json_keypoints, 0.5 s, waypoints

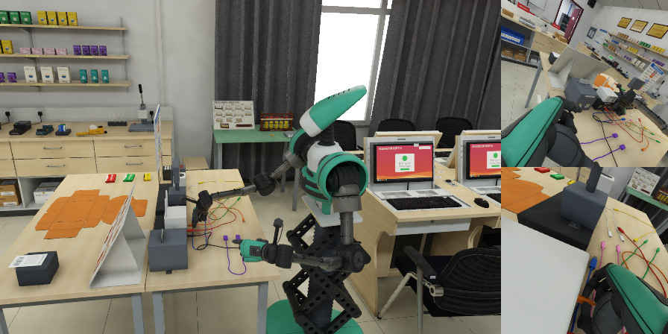R 600 -190 21, 27 7 -96, -7 -99 -9, 1, tips 14 35 106, 19 56 107, 7 45 63, -10 43 55, -22 42 51. L 397 288 217, -14 -90 -40, -99 15 1, 72, tips 15 12 123, 15 -106 124, 6 -44 74, -10 -40 67, -21 -39 60. Base. Camera 605 1412 934, -16 -92 -35, -99 16 3
{"right": {"points": [567.7, -197.8, 136.7, 600.8, -179.5, 22.3, 599.4, -200.0, 20.5], "thumb": [14.2, 35.0, 105.9], "index": [18.8, 55.6, 107.4], "middle": [6.7, 45.5, 62.7], "ring": [-10.4, 43.3, 55.4], "little": [-22.0, 41.9, 50.7]}, "left": {"points": [413.8, 396.4, 265.4, 351.5, 294.9, 217.2, 442.4, 281.1, 216.5], "thumb": [15.1, 12.3, 123.0], "index": [15.4, -105.6, 123.8], "middle": [6.1, -43.9, 74.1], "ring": [-9.6, -40.5, 66.6], "little": [-21.5, -38.9, 59.8]}, "base": [0.0, 0.0, 0.000]}

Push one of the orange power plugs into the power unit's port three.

{"right": {"points": [578.4, -194.5, 138.7, 612.5, -178.9, 24.3, 609.5, -199.3, 22.5], "thumb": [19.6, 61.5, 87.8], "index": [24.7, 29.6, 85.5], "middle": [6.7, 45.5, 62.8], "ring": [-10.6, 42.9, 55.6], "little": [-21.4, 41.5, 51.2]}, "left": {"points": [413.6, 396.0, 265.1, 351.2, 294.4, 217.1, 442.2, 280.6, 216.3], "thumb": [15.1, 12.0, 123.1], "index": [15.7, -105.7, 124.2], "middle": [6.1, -43.9, 74.0], "ring": [-9.7, -39.7, 66.2], "little": [-20.6, -38.6, 59.1]}, "base": [0.0, 0.2, 0.000]}
